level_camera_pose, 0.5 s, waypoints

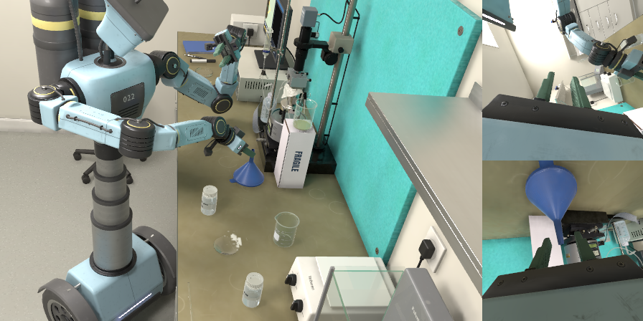R 139 993 1495, 63 65 42, -56 0 83, 45. L 11 712 1614, -23 5 -97, 54 84 -9, 32. Camera 1118, 7 57 82, 99 -12 0
R535748624563565542444500583045 L503678654477505403554584491032

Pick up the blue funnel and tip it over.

R542755627564565542445500584035
